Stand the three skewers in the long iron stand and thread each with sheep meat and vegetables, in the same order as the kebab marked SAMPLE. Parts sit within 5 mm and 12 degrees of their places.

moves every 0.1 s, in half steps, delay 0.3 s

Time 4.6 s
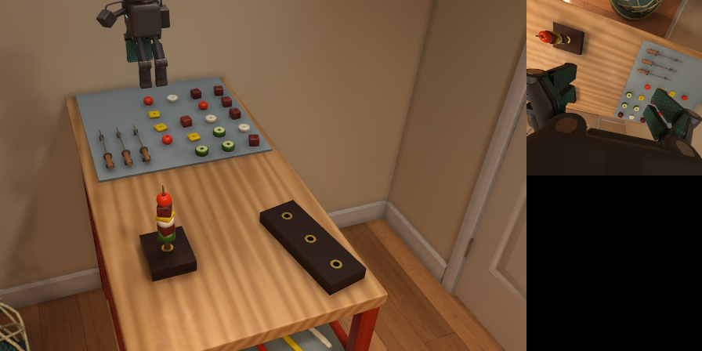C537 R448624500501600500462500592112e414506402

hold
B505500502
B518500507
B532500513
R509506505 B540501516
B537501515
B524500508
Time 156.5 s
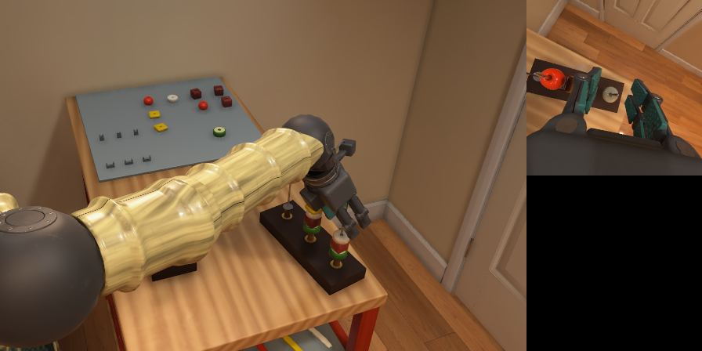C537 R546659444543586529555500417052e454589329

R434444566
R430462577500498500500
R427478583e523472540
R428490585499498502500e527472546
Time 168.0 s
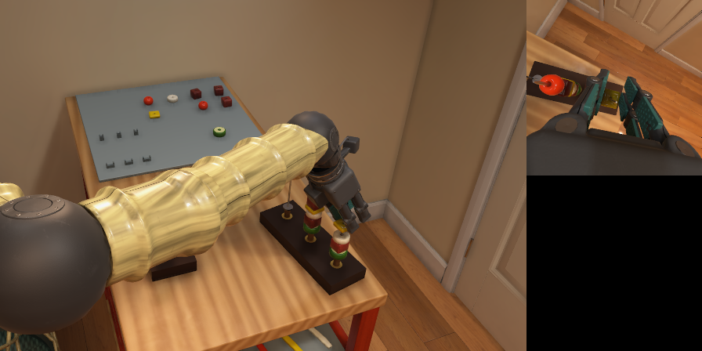C537 R549666445543586528555500417029e457589332

hold
hold
R499500502500500500523
hold
hold
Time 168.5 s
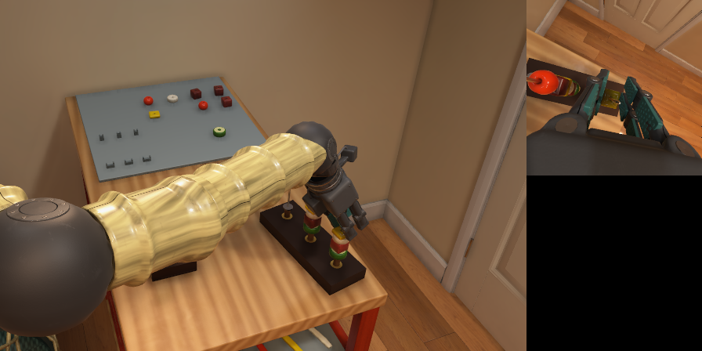C537 R549668445543586528555500417029e458590332

hold
R498494499
R493476497
R487452495
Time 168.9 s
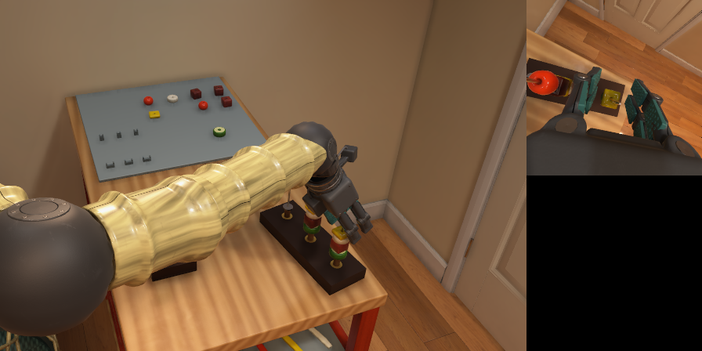C537 R549668445543586528555500417052e458590332

R482424497
R475404507500502500500
R468404530e495474502
R463416554500502500500
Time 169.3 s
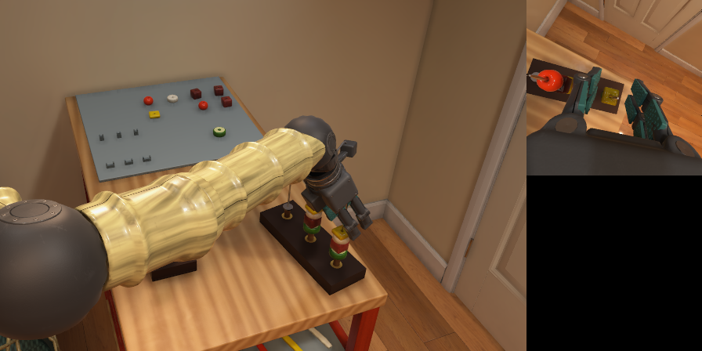C537 R548661444543586528555500416052e455588330

R460438577499502502500
R458456591499504502500
R457474599
R457486601500502500500
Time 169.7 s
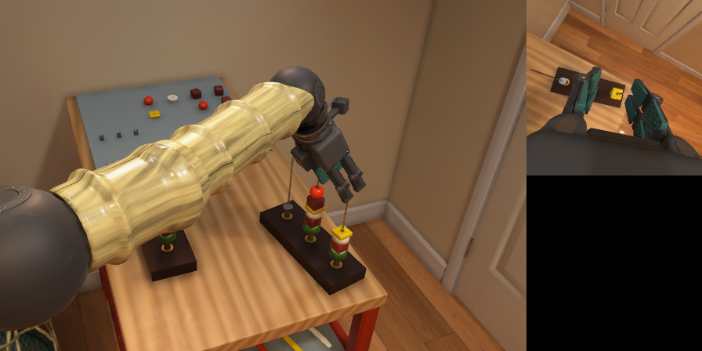C537 R541643451544585528554500416052e456581333

R458496602500502500500e536466575
R460502603500502500500e537470580
R462508603500502500500e537472584
R462510603e535476588
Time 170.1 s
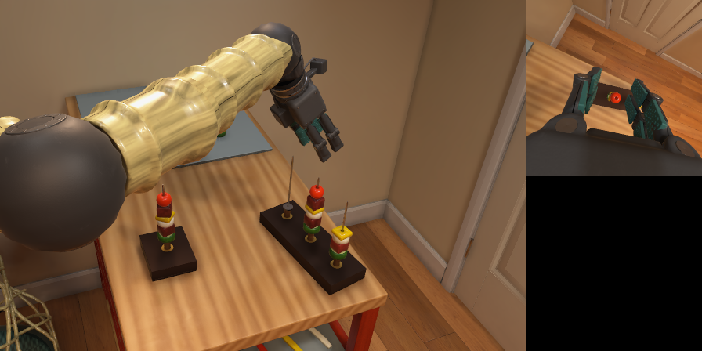C537 R532638472544586526552500414052e463571348

R461516605500502500500
R462518603
R464518600501502498500
R464522598503502499500
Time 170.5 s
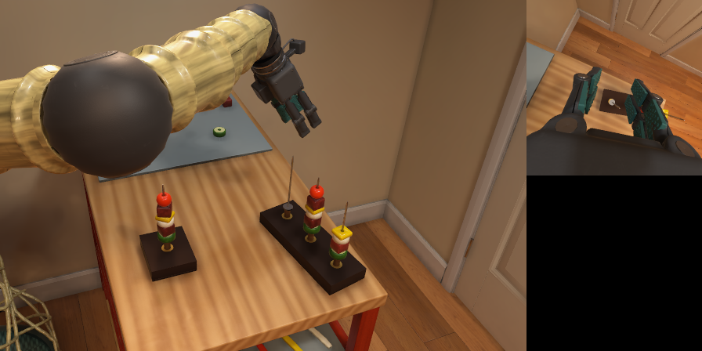C537 R523640494544586525550500414052e471566368

R466524600502502501500
R465526600500502500500
R465528600500502500500
R466528600500502500500e514510603
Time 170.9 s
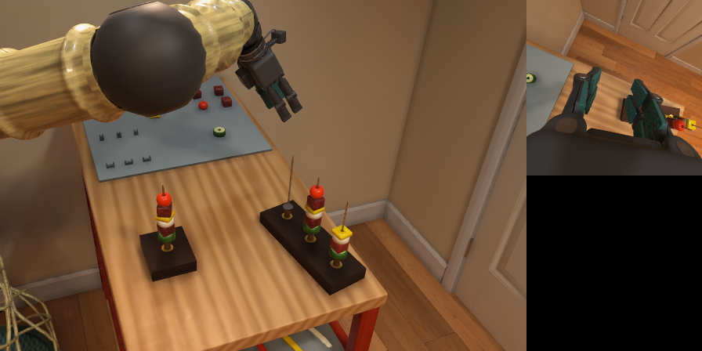C537 R516644516545586525549500413052e476562389

R466530599501502498500
R468532599503502499500
R468534599502502501500
R466534599500502500500
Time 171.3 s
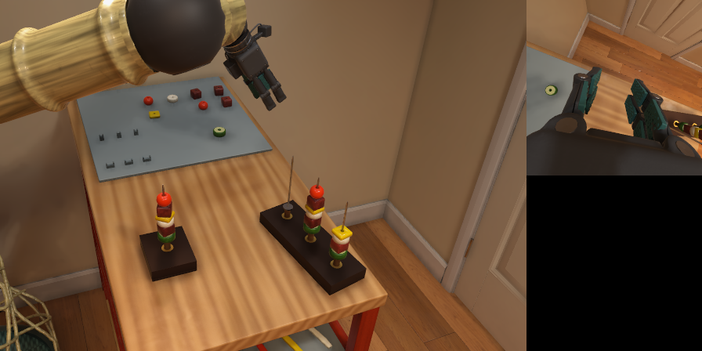C537 R508652540545586523547499412052e479563413

R466536599501502498500
R469536597501502498500
R469538597
R470538596502502501500
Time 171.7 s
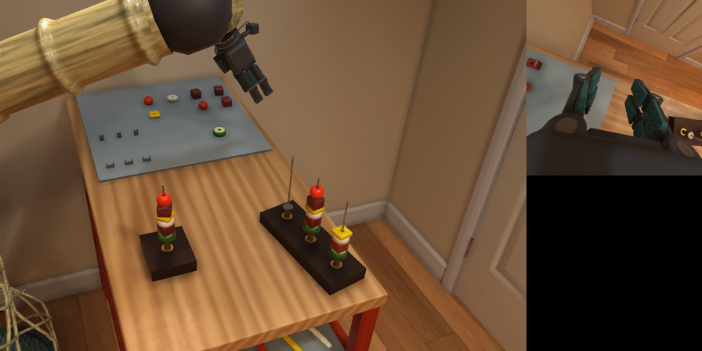C537 R501658559546586523545500411052e478567436

R470540596503504499500
R470542596
R468546595501502498500
R471546592500502500500
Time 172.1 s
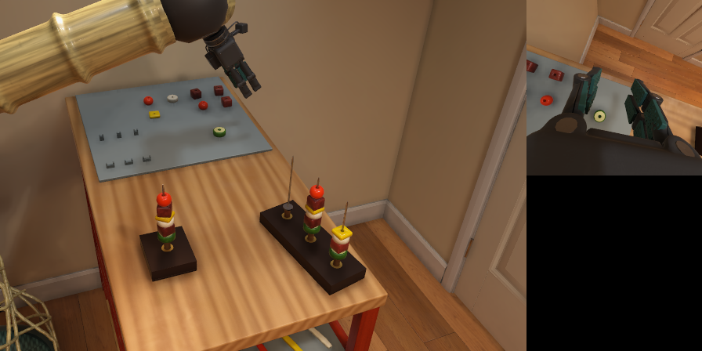C537 R495667580546586522543500410052e475574458

R474546584
R478544575503502499500
R483536553
R490526530
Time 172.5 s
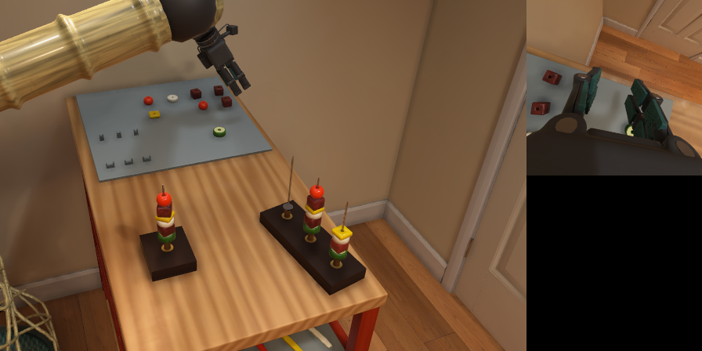C537 R487678602546586521542500409052e468584478

R497510512
R498502504
hold
R500500500
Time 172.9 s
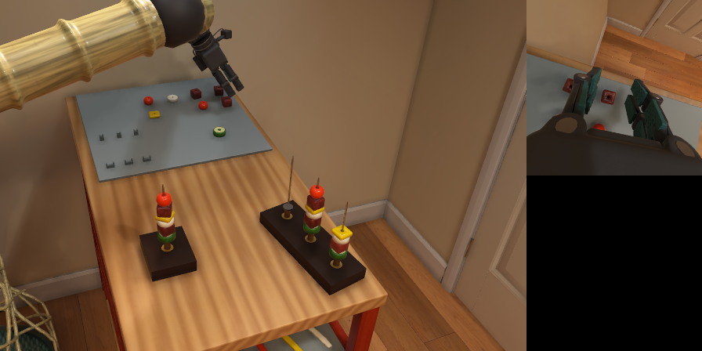C537 R485684610547586521541500409052e464590486

R503500497
hold
R501506498
R498520499498500499500
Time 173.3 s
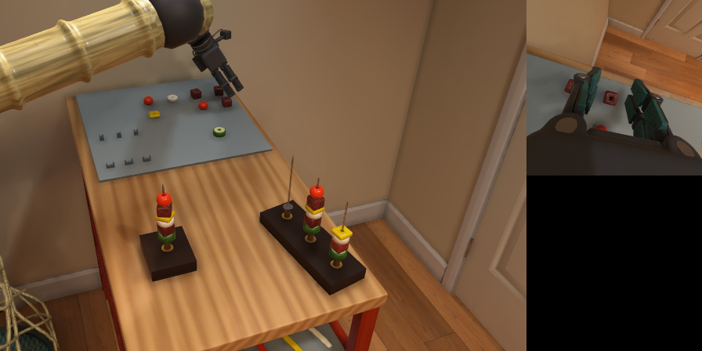C537 R485684611547586522541500409052e464590486

R501532498
R501536498
R501530498
R500522500
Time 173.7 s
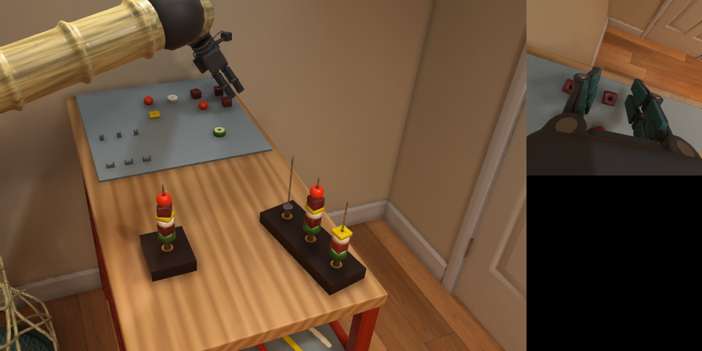C537 R485688610547586521541500409052e464592487

R500512500
hold
hold
R500498500500500500472
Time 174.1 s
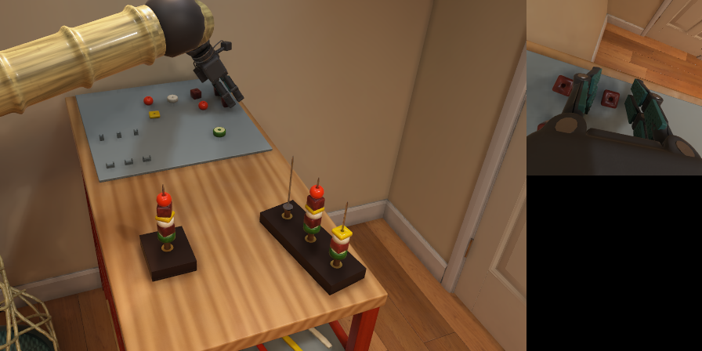C537 R485692610547586521541500409052e464595488

hold
R500500500
hold
R500500500500500500495
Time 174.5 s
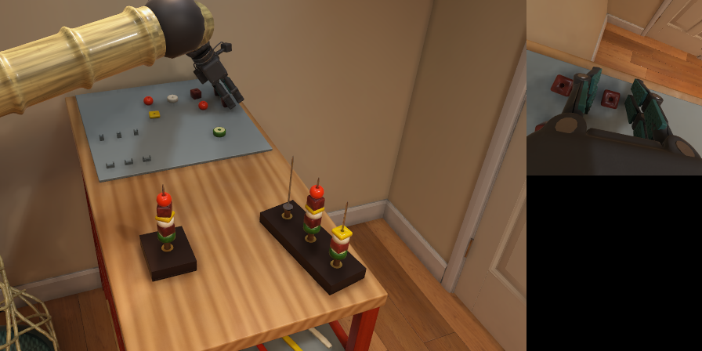C537 R485693610547586521541500409029e464595488

hold
hold
hold
hold
R499500497500500500507
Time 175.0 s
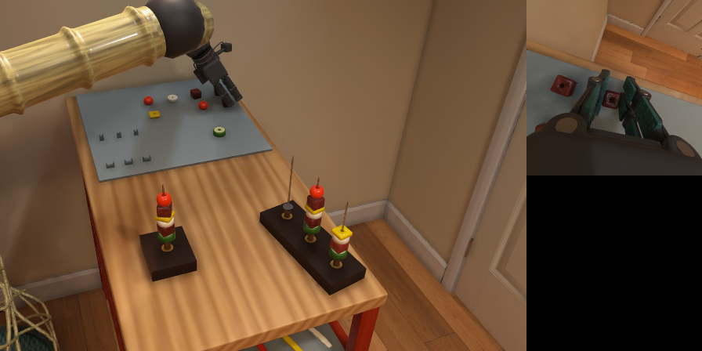C537 R485693610547586521541500409025e464595488

R499502497
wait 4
R502482496
R505460489
R514442460
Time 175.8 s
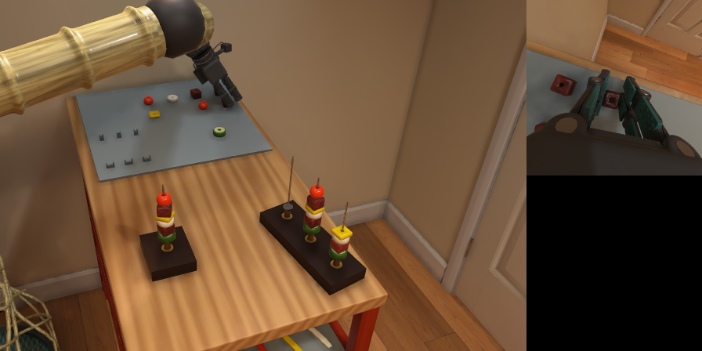C537 R485693610547586521541500409026e464595487

R525440428500498500500
R537442409
R539448406499496502500
R537454405
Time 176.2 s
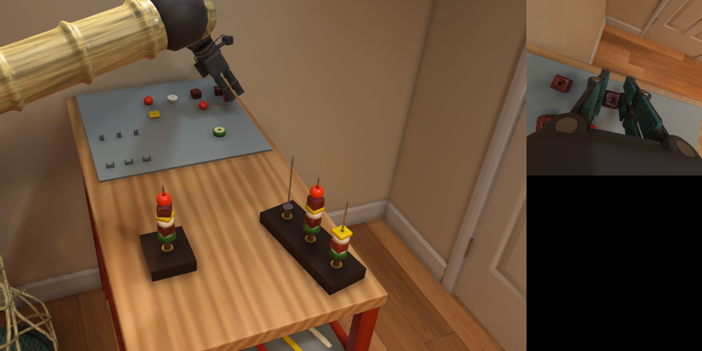C537 R488682602548585521542500409026e468586478

R536458402497498501500
R540460397498498499500e528468395
R541462396499498502500
R540462397499498502500
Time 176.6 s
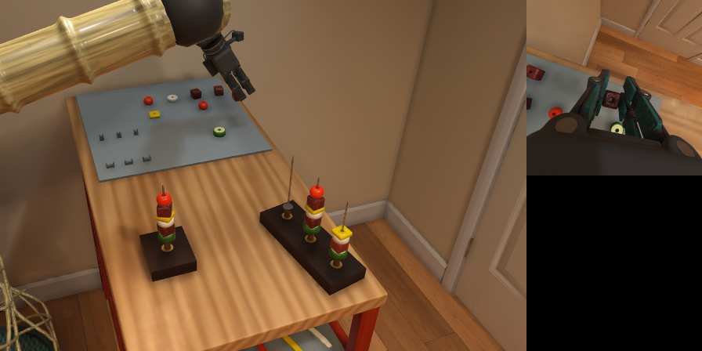C537 R497671579547585523544500410026e475576457

R539464399
R539466399498498499500
R540468397497496501500
R540466396499496502500
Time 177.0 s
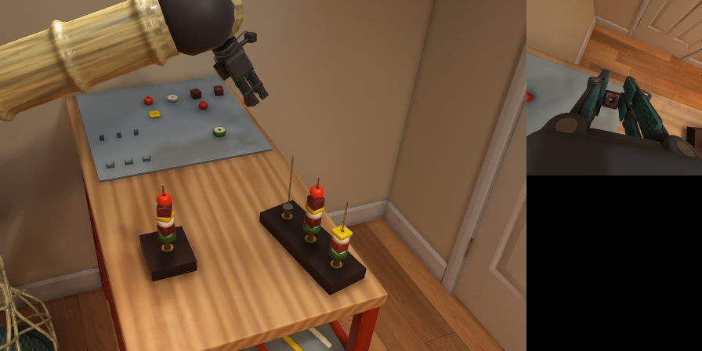C537 R505664560546585523545500411026e480570434

R538468397
R540470397500498500500
R540472397498498499500
R540470397498498499500e487502393
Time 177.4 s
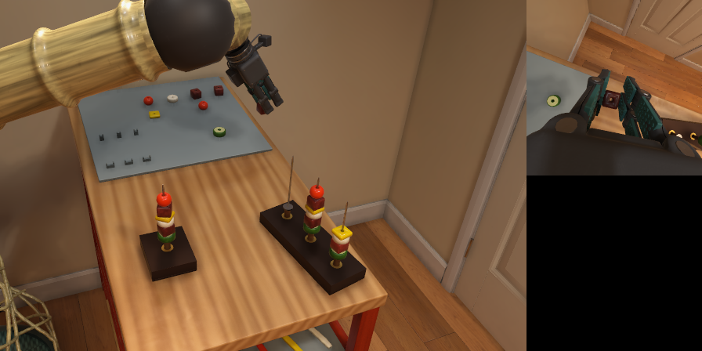C537 R514656535545586525547500412026e480566410

R539472399500498500500
R540474397500496500500
R540476397
R538476397499498502500
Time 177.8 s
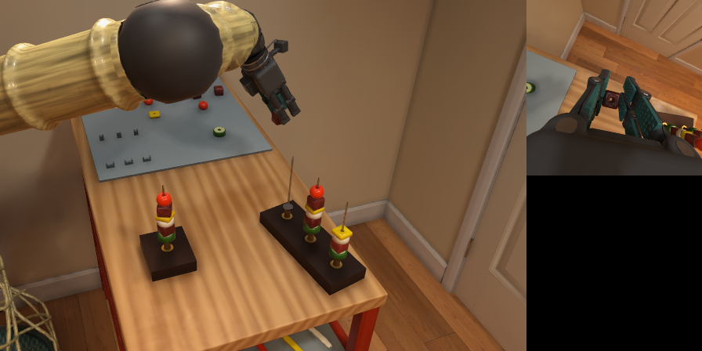C537 R522651515545585525549500413026e477566387

R540476397499498502500
R540480397498498499500
R540482397498498499500
R540484397e466530415
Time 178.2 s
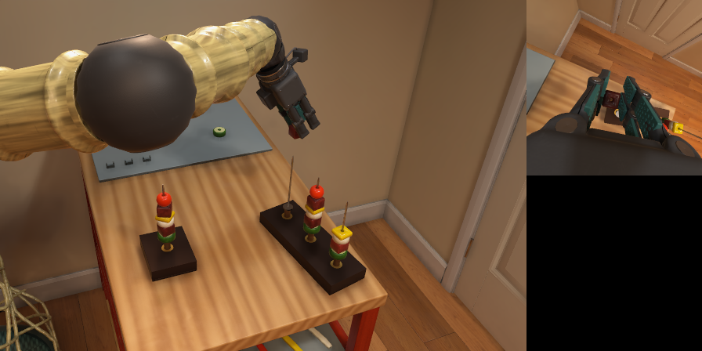C537 R531646493544586526551500414026e471568365

R540484397500498500500
R540490396500496500500
R540494397
R537504403498498499500
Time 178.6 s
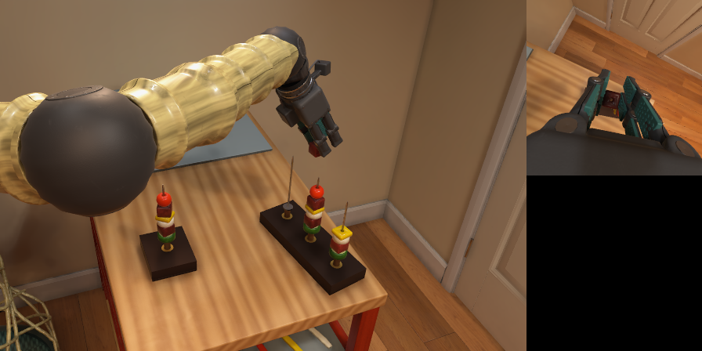C537 R540642467544586527553500415026e463574347

R534512412
R523518438
R514518465500500500500
R505512487
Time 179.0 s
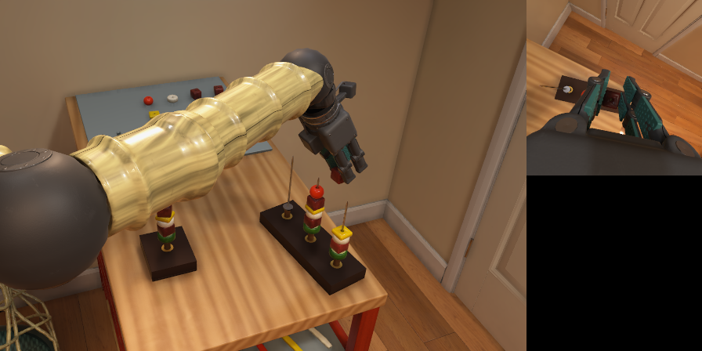C537 R548643447544586528554499416026e456581333

hold
hold
hold
hold
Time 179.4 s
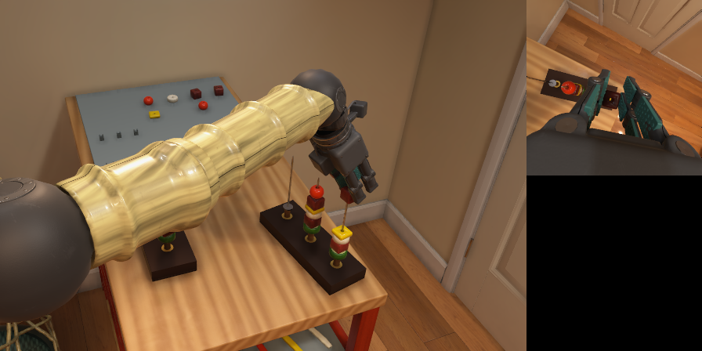C537 R550646444543586528555499416026e454583331

hold
R498498504
R500498506
hold
R499498502
R498498499
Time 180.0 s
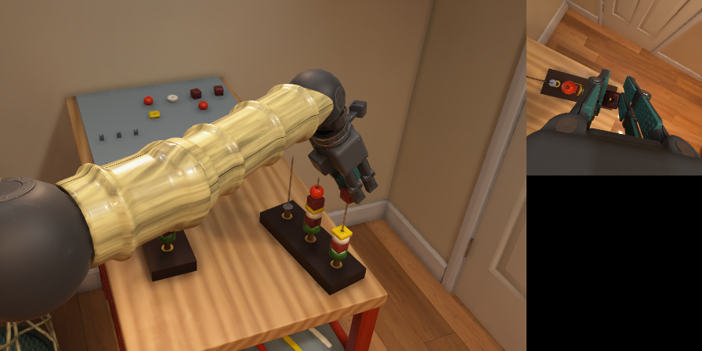C537 R550646444543586528555499416026e455583331

R498498499
R498502499
R497510501500498500500
R497518501
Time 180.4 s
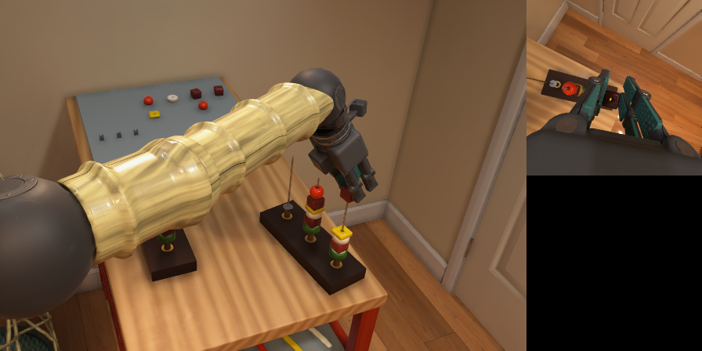C537 R550645445543586528555499416026e455583331

R497524501
R497536501
R499554502
R500562500e509522504
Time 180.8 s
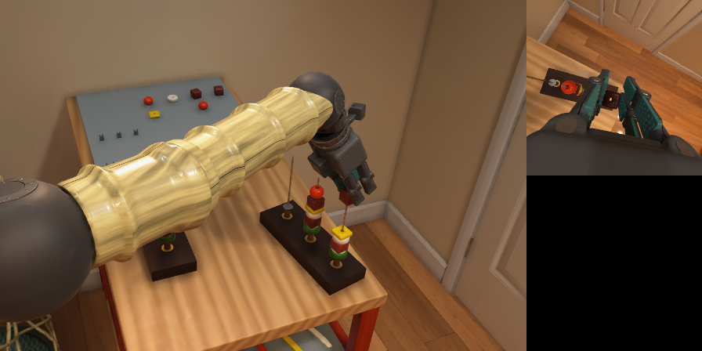C537 R549649445543586528555500417026e455584331

R500556500e506522500
R498542499
R497524501
R497512503
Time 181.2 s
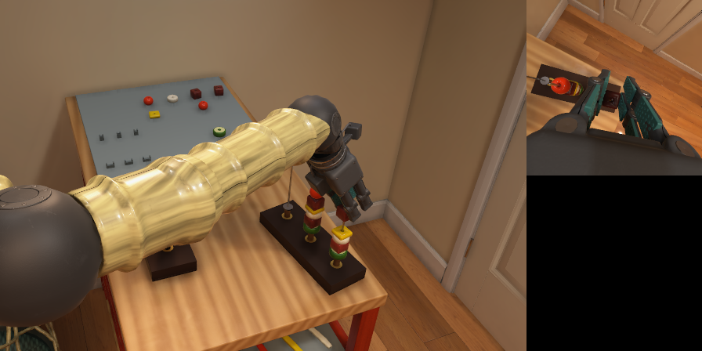C537 R549660445543586528555499417026e456587332

R499504502
hold
hold
hold
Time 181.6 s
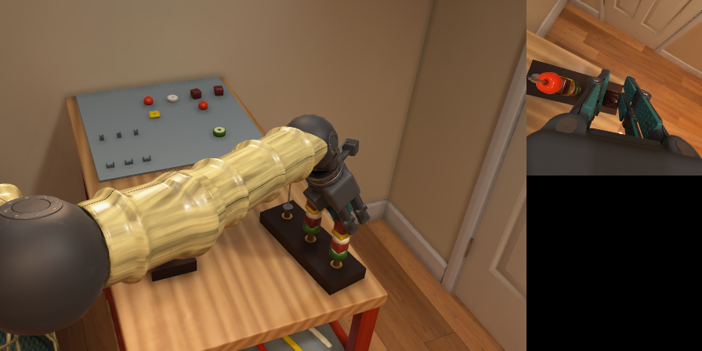C537 R549665445543586528555499417026e457588332

R499498502500500500526
hold
hold
R497500501
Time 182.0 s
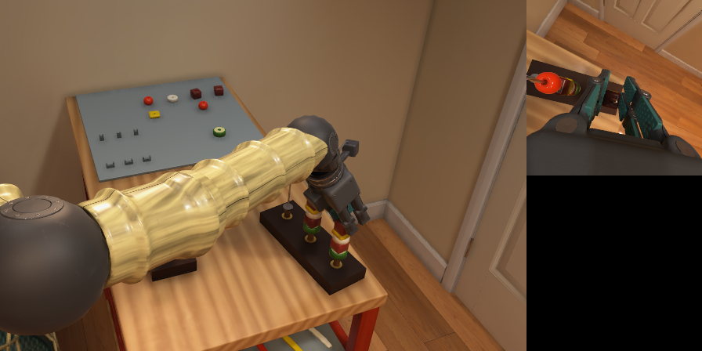C537 R549665445543586528555500417026e457588332

hold
hold
R496486498
R491462496
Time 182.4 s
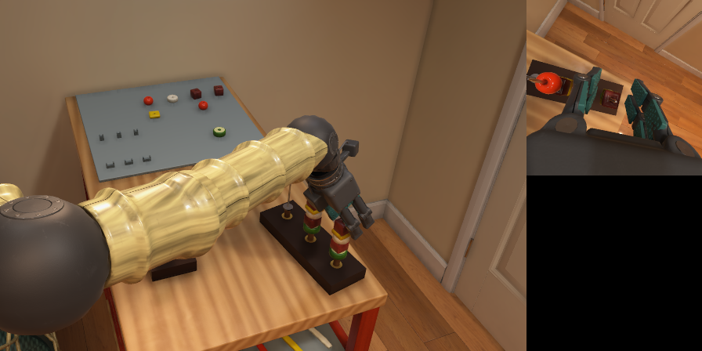C537 R549665445543586528555500417052e457589332

R483434500
R472410510
R463404532
R455416557
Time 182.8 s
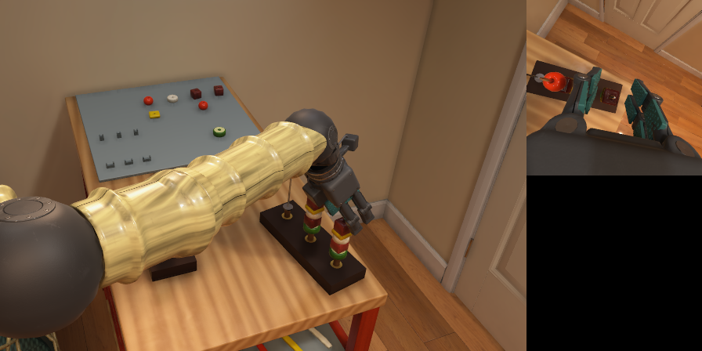C537 R548658444543586528555500417052e455587330

R449440578
R445460592e525458549
R445476598e532464559
R446488601
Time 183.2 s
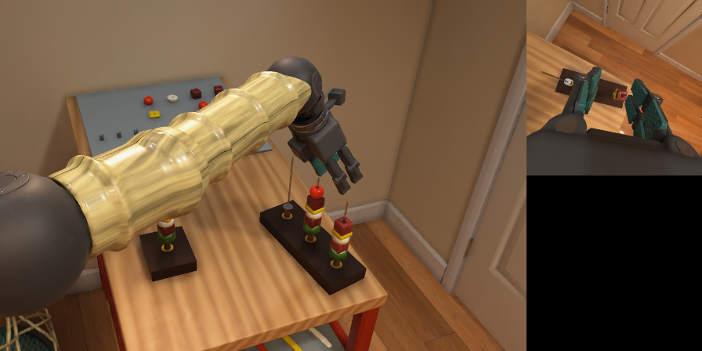C537 R538641454543586528555500417052e455579333

R447498604
R449504604
R448510602
R450514601
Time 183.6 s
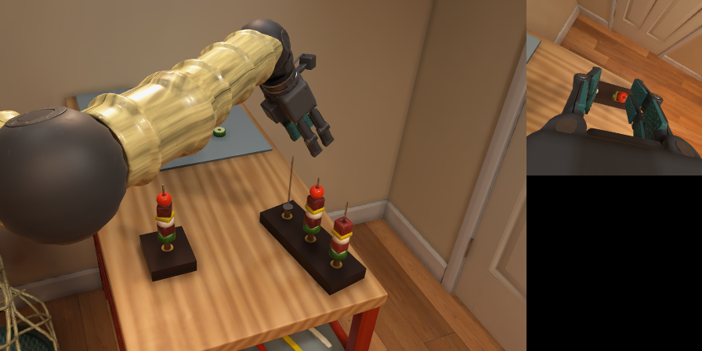C537 R527638476543586528555499417052e462571347

R450518601e534480592
R451520603e533484593
R452522601e529486598
R452524601e526488601
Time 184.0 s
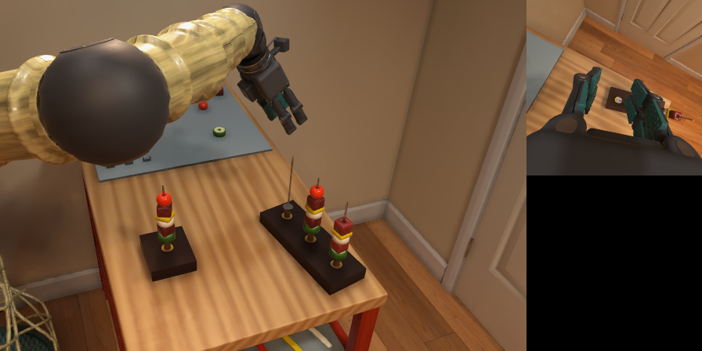C537 R515641500543586528555499417052e469564366

R452526601
R453528600
R455532600
R455534600
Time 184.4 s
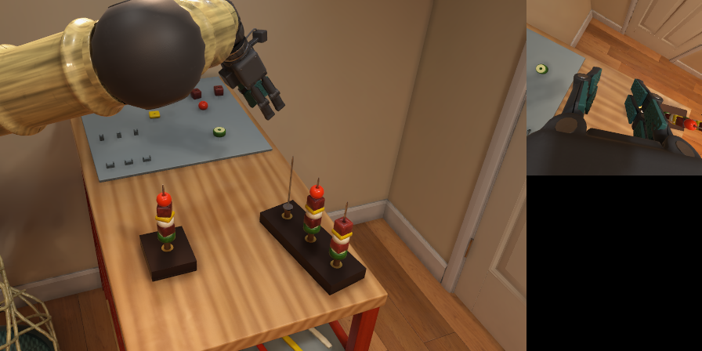C537 R506646520543586528555499417052e475561388

R455534598
R454534598
R455534598e504520607
R455536598e502526607
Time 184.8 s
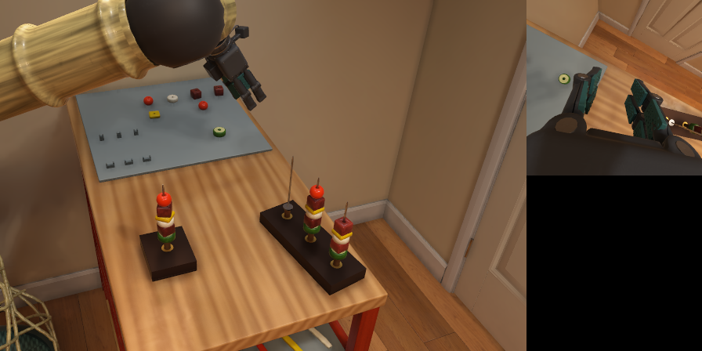C537 R496653541543586528555499417052e478561412

R456540597
R456540597
R458542597
R458544597
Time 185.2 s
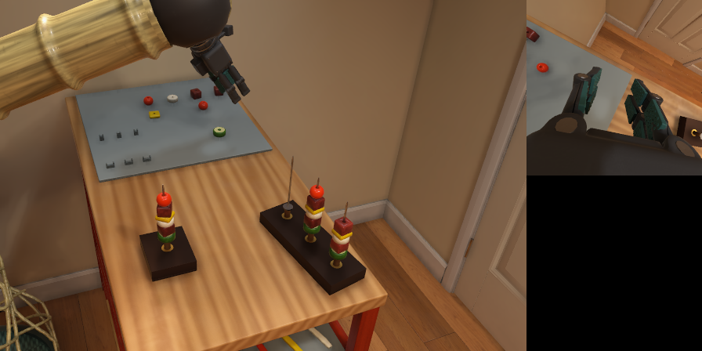C537 R487661562543586528555500417052e478566436

R459546596
R460546594
R461548590
R464548583
